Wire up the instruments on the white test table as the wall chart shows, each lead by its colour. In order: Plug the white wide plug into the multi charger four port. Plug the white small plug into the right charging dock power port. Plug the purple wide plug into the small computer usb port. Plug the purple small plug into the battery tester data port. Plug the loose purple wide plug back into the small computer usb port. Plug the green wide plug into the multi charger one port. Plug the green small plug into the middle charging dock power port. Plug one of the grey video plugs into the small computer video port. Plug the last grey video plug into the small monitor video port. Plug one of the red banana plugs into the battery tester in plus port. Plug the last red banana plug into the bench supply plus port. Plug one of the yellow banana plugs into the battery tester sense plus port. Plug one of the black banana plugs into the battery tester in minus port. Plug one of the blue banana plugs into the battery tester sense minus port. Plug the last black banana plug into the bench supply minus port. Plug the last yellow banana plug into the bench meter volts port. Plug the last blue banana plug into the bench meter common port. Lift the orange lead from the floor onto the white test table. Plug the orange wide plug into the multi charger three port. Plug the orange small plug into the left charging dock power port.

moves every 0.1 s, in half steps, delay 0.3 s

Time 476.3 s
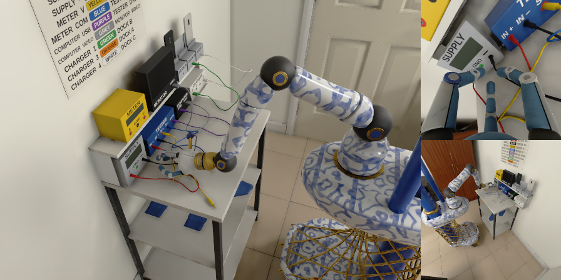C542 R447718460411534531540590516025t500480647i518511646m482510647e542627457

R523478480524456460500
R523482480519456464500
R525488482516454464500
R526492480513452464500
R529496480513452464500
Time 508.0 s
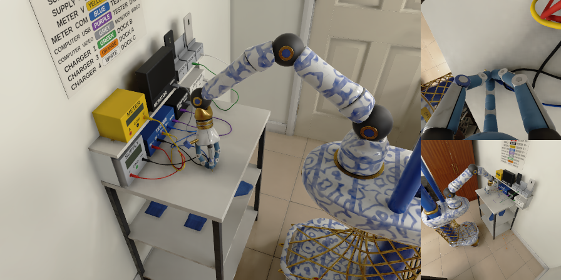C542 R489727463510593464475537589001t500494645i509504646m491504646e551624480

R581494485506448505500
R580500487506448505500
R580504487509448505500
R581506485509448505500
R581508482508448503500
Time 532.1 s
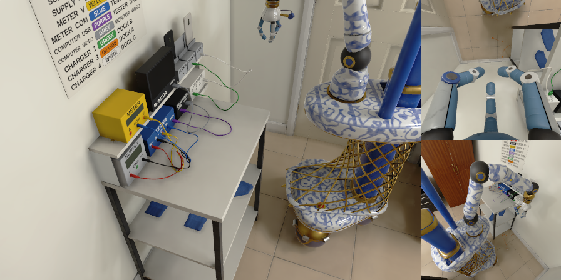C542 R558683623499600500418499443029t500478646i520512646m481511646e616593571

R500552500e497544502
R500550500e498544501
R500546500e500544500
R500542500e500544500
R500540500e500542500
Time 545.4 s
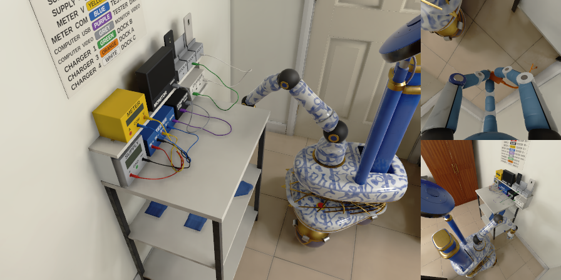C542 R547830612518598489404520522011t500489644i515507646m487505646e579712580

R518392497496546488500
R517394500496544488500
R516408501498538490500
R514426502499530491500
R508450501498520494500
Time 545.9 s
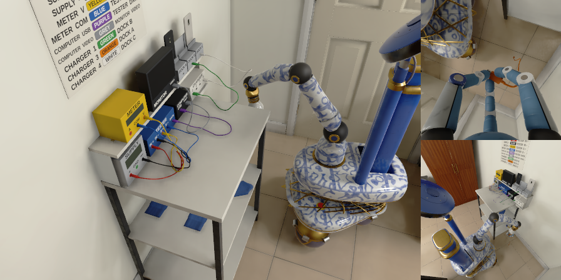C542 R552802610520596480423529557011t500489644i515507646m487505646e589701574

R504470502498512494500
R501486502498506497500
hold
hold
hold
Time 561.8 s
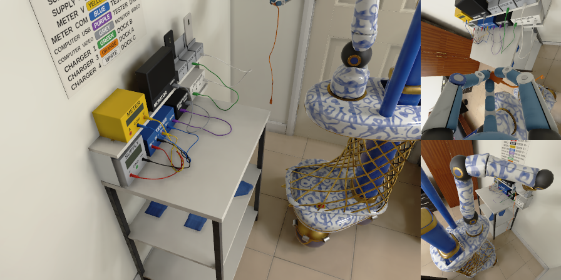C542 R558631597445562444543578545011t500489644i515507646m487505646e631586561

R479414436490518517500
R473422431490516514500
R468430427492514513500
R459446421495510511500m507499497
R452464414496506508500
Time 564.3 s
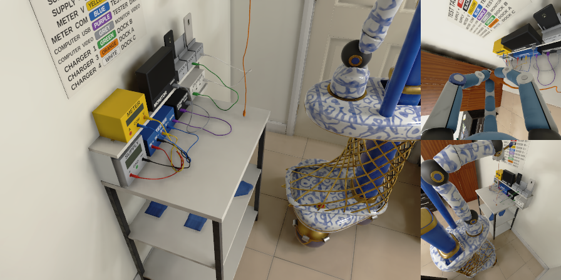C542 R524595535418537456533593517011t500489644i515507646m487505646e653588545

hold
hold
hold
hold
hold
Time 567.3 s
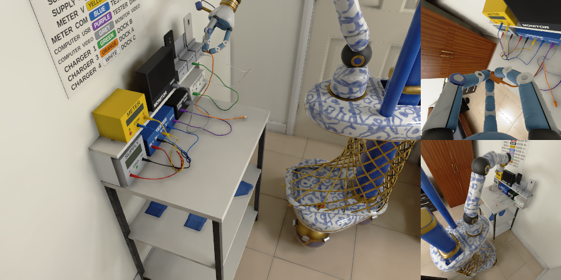C542 R491637508459563434532578554011t500489644i515507646m487505646e597594558

R491560443518448515500
R499556447516450523500
R504556451515450524500
R510558451513450522500
R514562451515450521500
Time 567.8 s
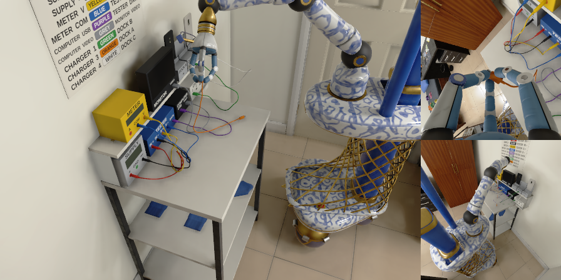C542 R485654494488572432504569573011t500489644i515507646m487505646e571614552

R523564449517448517500
R531566451522448514500
R538570453524450513500
R547568455523452515500
R556570461521454519500
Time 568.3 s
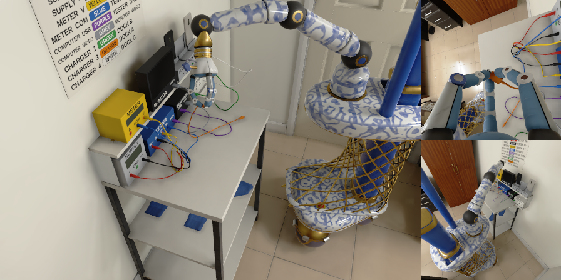C542 R489672480504581442453553570011t500489644i515507646m487505646e563625542

R561574465522458524500
R567576467522464521500
R570576468523470518500
R570574470528476515500
R574576473531480513500
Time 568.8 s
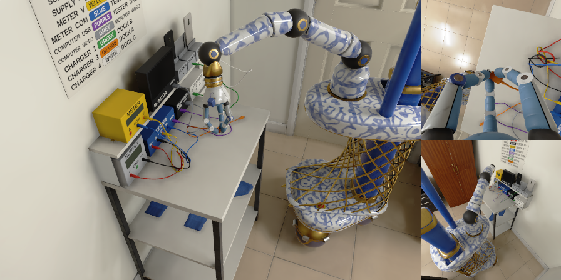C542 R500689470511591461422533553011t500489644i515507646m487505646e566625531

R575574471530488511500
R576572473526494509500
R572566474522498507500
R566560476516500506500
R554550479510500503500
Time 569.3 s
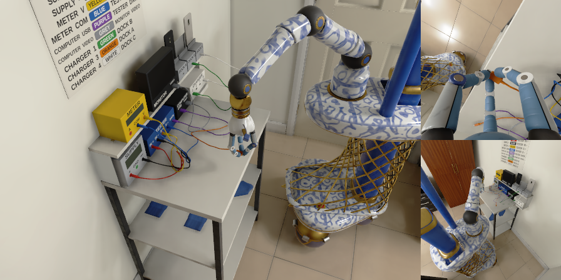C542 R520712462503599488407508537011t500489644i515507646m487505646e575620519

R541540486
R525528490
R515516494
R508508497
hold
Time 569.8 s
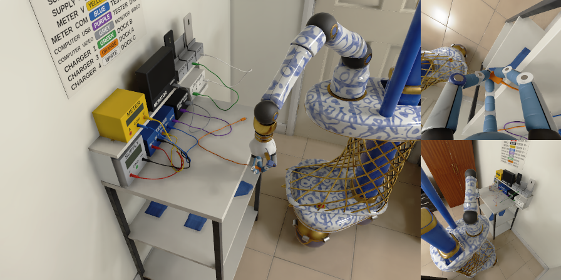C542 R535726457499600500407499537011t500489644i515507646m487505646e582621508

hold
hold
R498498501i497499499m503499499
Ri499500500m501500500
R497498502t500499500i501501500m499501500
R494496502t500498500i501501500m499501500
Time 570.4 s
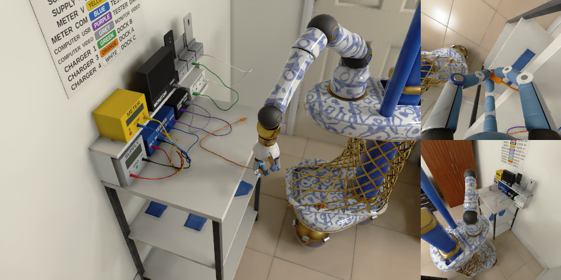C542 R538729455499600500407499537011t500489644i515507646m487505646e582622507

R489494505501500502500t500497500i502501499m498502499
R483494507t500496500i502501500m498502500
R479492508502500503500t500493501i504503500m495504500
R474490508502502503500t500493502i502503501m496504501
R474488511501502504500t500494502m497504501
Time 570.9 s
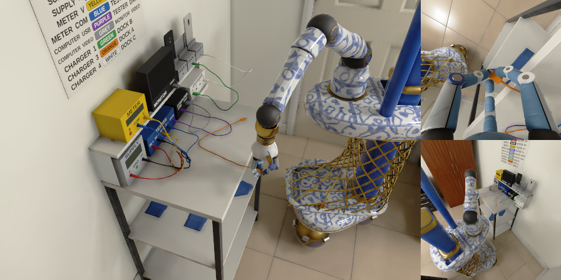C542 R536729456499600501407499537016t500487644i517508646m485506646e582622508

R474490511501500504500
R485494506
R496498501t500499500m499501500
Rt500499500
hold
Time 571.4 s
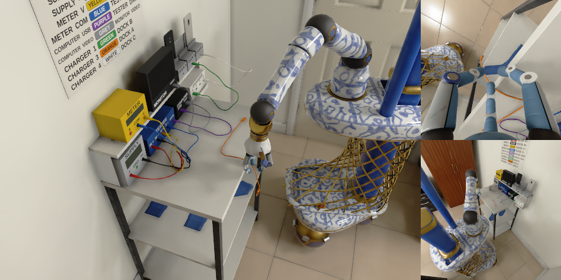C542 R529726459496600502407495537028t500478647i520512647m481511647e581622509

hold
hold
hold
hold
hold
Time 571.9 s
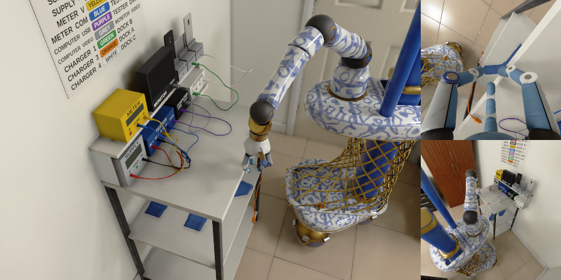C542 R529726458496600502407495537029t500477647i520512647m480511647e580623509

hold
hold
hold
hold
hold
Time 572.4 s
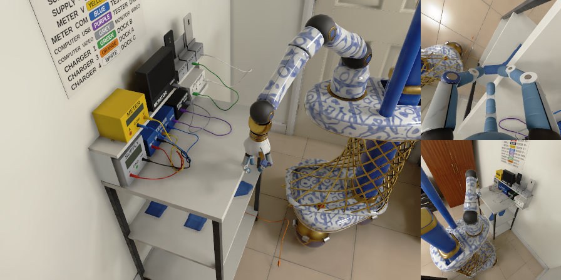C542 R529726458496600502407495537029t500477647i520512647m480511647e580623509

hold
hold
R503500500500502500500
R514500500500508500500
R532504500500514500500
R562514501500528500500
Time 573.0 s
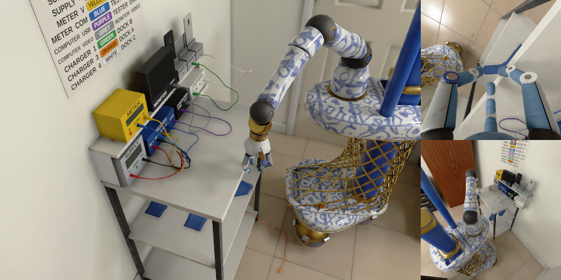C542 R529726458496600502407495537029t500477647i520512647m480511647e580623509

R587526502497542500500
R600544503497552500500e540478484
R599562506499556498500
R591582507499556498500
R580594510497556500500
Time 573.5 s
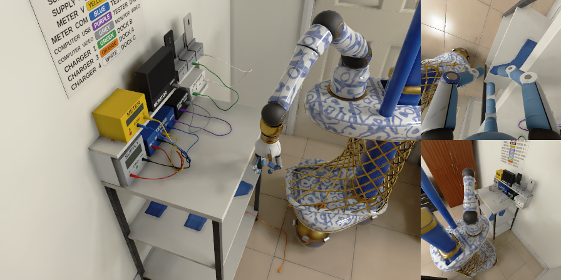C542 R541729459496600502416496555029t500477647i520512647m480511647e587618507

R567602512497556500500
R556608510497558500500
R546612509497556500500
R541616510497556500500
R536618509497556500500
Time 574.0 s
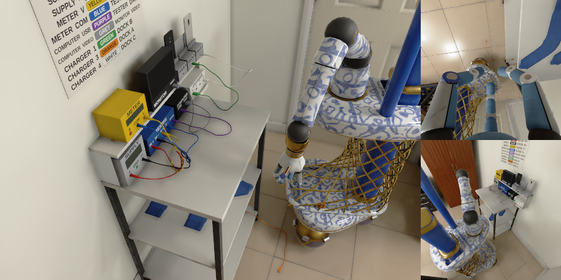C542 R564751461498600502454497589029t500477647i520512647m480511647e594622496

R532618507497556500500
R525620504498556501500
R522620504498556501500
R520610503496550501500
R516592501496542501500
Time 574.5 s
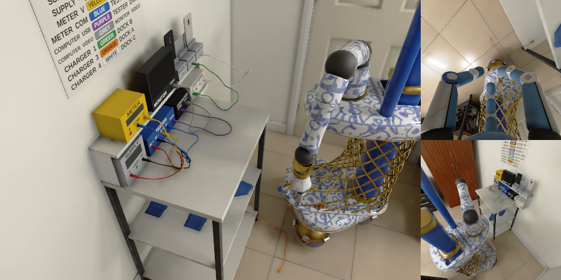C542 R574779463500600502499498600029t500477647i520512647m480511647e594644484

R510566500497530500500
R506542498498520501500
R502518499498510501500
R502504499
hold
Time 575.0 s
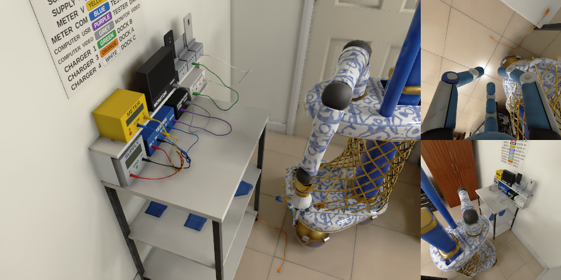C542 R579807463501600501543499590029t500477647i520512647m480511647e595668479

hold
hold
R500504500
R500510500e499510498
R500516500e498516501
R500522500e499522498
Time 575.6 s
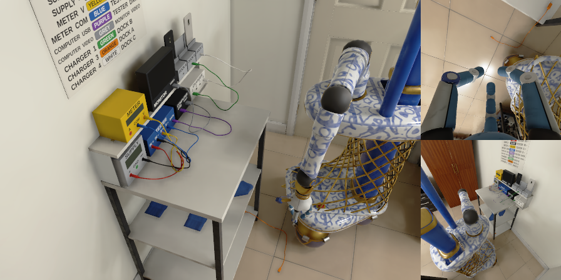C542 R580811463500600500548500587029t500477647i520512647m480511647e595670478

R500528500e500528500
R500534500e500534500
R500540500e500540500
R500546500e500548500
R500550500e500550500
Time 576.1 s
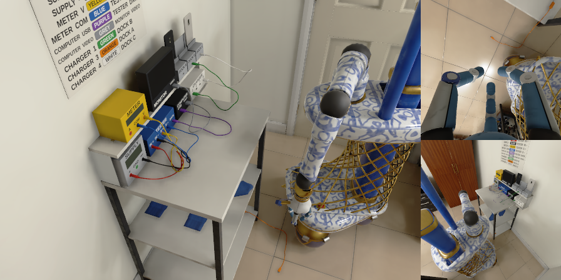C542 R580816463500600500548500588029t500477647i520512647m480511647e595675478

R500546500e499546498
R500548500e500548500
R500546500e499546498
R500548500e500548500
R500544500e499544498
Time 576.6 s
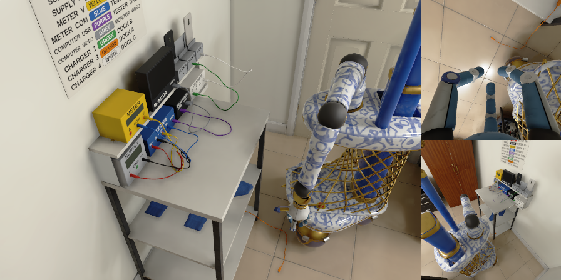C542 R580827463500600500548500587029t500477647i520512647m480511647e595687478

R500544500e500544500
R500548500e498548501
R500542500e500542500
R500540500e500540500
R500544500e500544500
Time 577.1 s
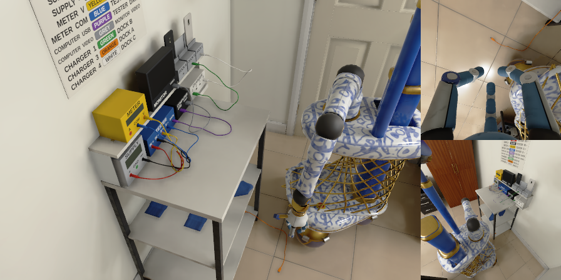C542 R580841463500600500548500588029t500477647i520512647m480511647e595699478

R498548501e500548500
R500548500e500548500
R500548500e500548500
R500548500e500548500
R500544500e500544500
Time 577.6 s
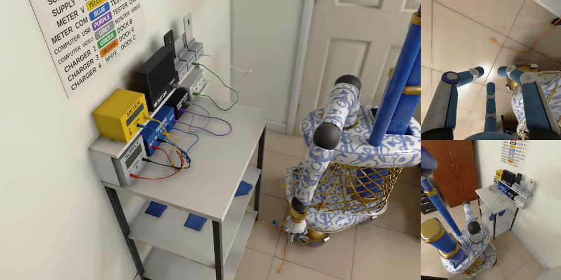C542 R580851463500600500548500587029t500477647i520512647m480511647e595712479

R500544500e500544500
R500546500e500546500
R500548500e500548500
R500548500e500548500
R500548500e500548500
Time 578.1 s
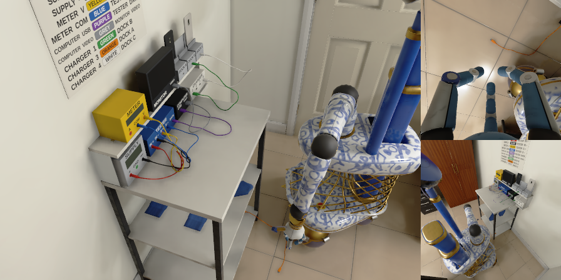C542 R580865463500600500548500587029t500477647i520512647m480511647e595724479

R500546500e500546500
R500546500e500546500
R500544500e500544500
R500546500e500546500
R500548500e500548500
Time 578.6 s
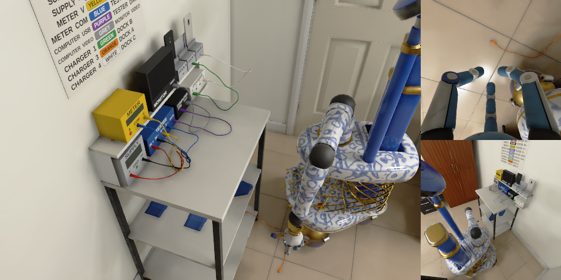C542 R580878463500600500548500587029t500477647i520512647m480511647e595737479

R500548500e500548500
R500546500e500546500
R500546500e500546500
R500546500e500546500
R500546500e500546500
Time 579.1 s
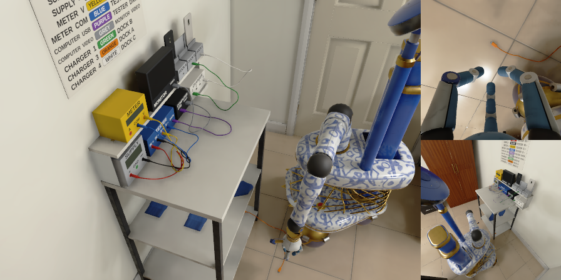C542 R580890463500600500548500588029t500477647i520512647m480511647e595749478

R500546500e500546500
R500544500e500544500
R500538500e500538500
R500530500e499532498
R500524500e500524500
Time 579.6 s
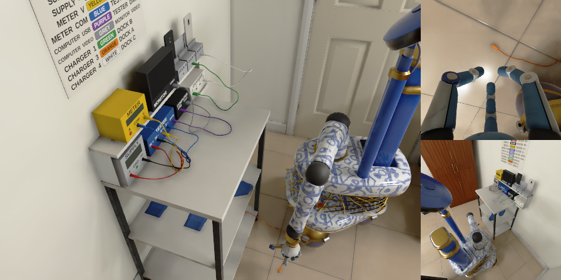C542 R580901463500600500548500588029t500477647i520512647m480511647e595761478

R501520502e500520500
R501514502e500514500
Re500506500
hold
hold
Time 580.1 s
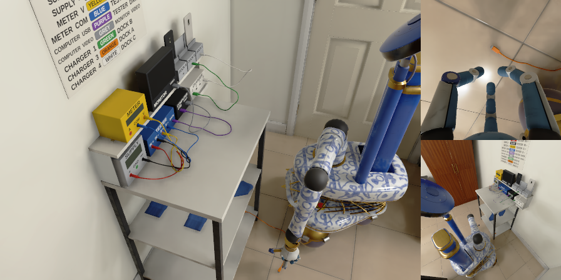C542 R580910463500600500548500588029t500477647i520512647m480511647e595769478

hold
R490516502500502500500
R479534505500506500500
R472550505500508500500
R472558505498510501500
R476566505498510501500
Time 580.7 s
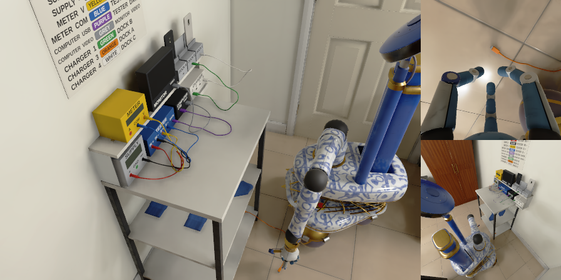C542 R580911463500600500548500587029t500477647i520512647m480511647e594771479

R482566503498508501500
R490558502
R494544502498502501500
R498530501
R500518500
